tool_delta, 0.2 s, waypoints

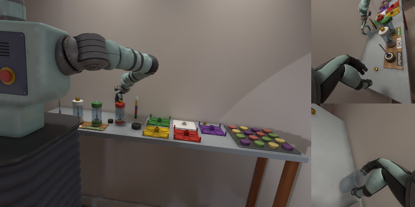R -222 308 1142, 1 100 0, -56 0 83, 48, tips 12 8 105, 20 69 106, 5 68 105. L -672 198 970, 1 100 0, -72 0 -69, 23, tips 13 -21 105, 20 -57 105, 5 -57 105. Base. Camera 1244, 2 24 97, 100 -8 0

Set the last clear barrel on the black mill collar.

R517501472500500500485t500508499i499496500m500495499 L500500500t500500500i500500500m500500500 B500500500
